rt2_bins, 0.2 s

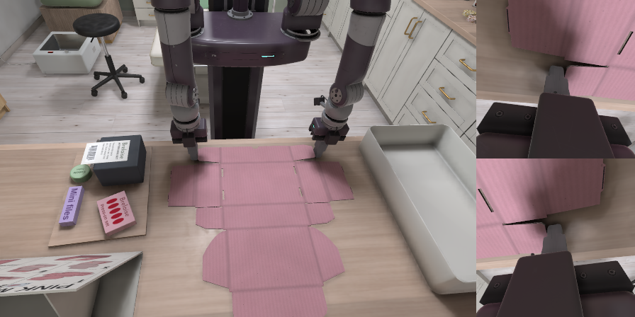R 381 -166 836, 1 5 -100, 0 -100 -5, 0. L 385 221 836, 0 -5 -100, -1 -100 5, 0. Base. Camera 927 -103 1446, -65 9 -76, 8 100 5

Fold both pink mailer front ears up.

0 128 134 133 128 128 128 255 128 122 134 128 128 128 255 128 128 128
